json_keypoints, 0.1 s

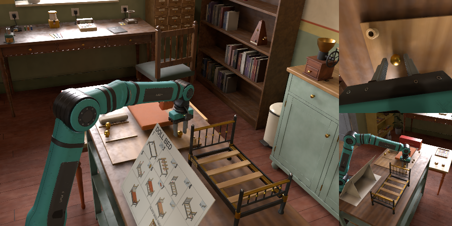R 804 191 36, 0 0 -100, -100 2 0, 42. Base. Camera 13 -867 889, 49 72 -49, 83 -55 3
{"arm": {"points": [804.2, 191.5, 156.4, 835.2, 190.7, 36.4, 772.8, 191.8, 36.4]}, "base": [0.0, 0.0, 0.000]}

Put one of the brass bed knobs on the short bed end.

{"arm": {"points": [803.8, 191.6, 148.2, 834.9, 190.8, 28.2, 772.5, 191.9, 28.2]}, "base": [0.0, 0.1, 0.000]}
